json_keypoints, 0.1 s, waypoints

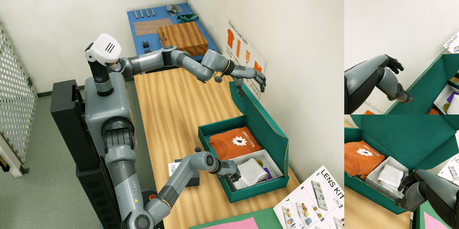R 491 -269 129, 9 3 -100, 100 1 9, 22, tips 17 28 124, 25 66 125, 6 66 124, -14 67 121. L 645 -93 445, 33 -15 -93, -90 26 -36, 71, tips 17 -2 125, 27 -89 125, 6 -90 124, -17 -91 121. Base. Camera 150 -935 1214, 12 71 -69, 97 -23 -6
{"right": {"points": [479.4, -272.5, 248.8, 469.9, -269.5, 127.4, 511.3, -269.1, 131.3], "thumb": [16.7, 27.8, 123.5], "index": [25.2, 65.8, 124.8], "middle": [5.6, 66.0, 124.4], "ring": [-14.4, 66.8, 121.0]}, "left": {"points": [605.7, -75.4, 557.2, 604.6, -81.8, 429.0, 686.1, -105.2, 461.7], "thumb": [16.9, -1.9, 124.5], "index": [27.4, -88.8, 124.9], "middle": [5.6, -89.9, 124.4], "ring": [-16.6, -91.1, 121.2]}, "base": [0.0, 0.0, 0.000]}

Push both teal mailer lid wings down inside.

{"right": {"points": [474.1, -286.9, 278.3, 462.4, -280.1, 156.2, 514.2, -278.0, 162.5], "thumb": [16.7, 20.8, 123.5], "index": [26.2, 72.8, 124.8], "middle": [5.6, 73.0, 124.4], "ring": [-15.4, 72.8, 121.0]}, "left": {"points": [595.0, -26.3, 556.0, 594.8, -37.4, 428.1, 675.3, -62.5, 462.6], "thumb": [16.9, -1.9, 123.5], "index": [27.1, -89.2, 124.9], "middle": [5.6, -88.9, 124.4], "ring": [-16.7, -89.4, 121.2]}}
